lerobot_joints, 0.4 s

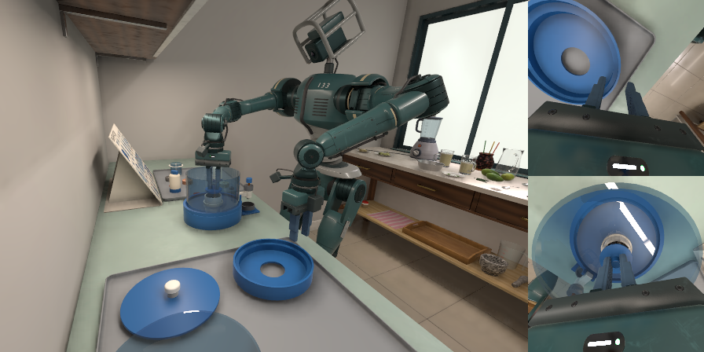R joints 77 5 -86 59 -103 86 2, 544 -10 119, 0 0 -100, 79 -61 0, 15. L joints 96 54 -124 90 -86 61 -52, 476 341 85, 0 0 -100, -100 -8 0, 36. Torso joints 431. Base. Camera 920 743 407, -59 -75 -28, -79 60 6
{"right_j1.pos": 76.5, "right_j2.pos": 5.5, "right_j3.pos": -85.8, "right_j4.pos": 59.2, "right_j5.pos": -102.9, "right_j6.pos": 85.8, "right_j7.pos": 1.6, "right_grip.pos": 13, "left_j1.pos": 96.1, "left_j2.pos": 54.2, "left_j3.pos": -123.6, "left_j4.pos": 90.0, "left_j5.pos": -86.2, "left_j6.pos": 61.3, "left_j7.pos": -51.5, "left_grip.pos": 33, "t1.pos": 431.2, "forward.pos": 0.0, "left.pos": 0.0, "turn_left.pos": 0.0}

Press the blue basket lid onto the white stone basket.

{"right_j1.pos": 76.2, "right_j2.pos": 5.4, "right_j3.pos": -86.0, "right_j4.pos": 59.0, "right_j5.pos": -103.1, "right_j6.pos": 85.4, "right_j7.pos": 1.5, "right_grip.pos": 0, "left_j1.pos": 96.0, "left_j2.pos": 54.2, "left_j3.pos": -123.6, "left_j4.pos": 90.0, "left_j5.pos": -86.2, "left_j6.pos": 61.3, "left_j7.pos": -51.5, "left_grip.pos": 33, "t1.pos": 431.2, "forward.pos": 0.0, "left.pos": 0.0, "turn_left.pos": 0.0}
